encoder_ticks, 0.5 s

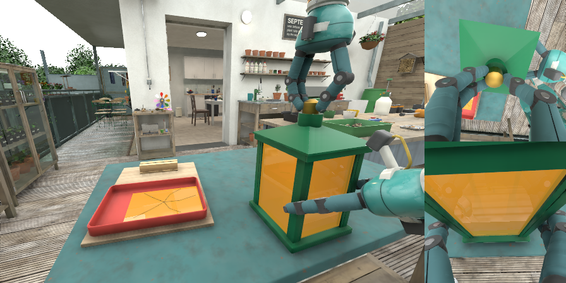R joints 47 36 -44 104 -138 48 -77, 540 2 87, 54 61 -58, 75 -66 0, 126, tips 0 -77 144, 12 77 145, -12 71 146. L joints 104 28 -66 52 -90 100 -80, 579 48 255, 0 0 -100, -60 -80 0, 19, tips 0 19 145, 12 -18 147, -12 -16 146. Torso joints 477. Base. Head 29 16. Camera 190 45 278, 84 46 -28, 48 -88 0
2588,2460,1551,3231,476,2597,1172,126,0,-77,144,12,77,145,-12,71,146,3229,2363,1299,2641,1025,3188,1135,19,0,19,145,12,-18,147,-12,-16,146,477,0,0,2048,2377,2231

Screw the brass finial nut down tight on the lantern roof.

2588,2460,1551,3231,477,2597,1171,119,0,-65,149,12,72,147,-12,57,150,3229,2367,1294,2647,1031,3187,443,2,0,5,140,12,-6,142,-12,-8,144,477,0,0,2048,2376,2231
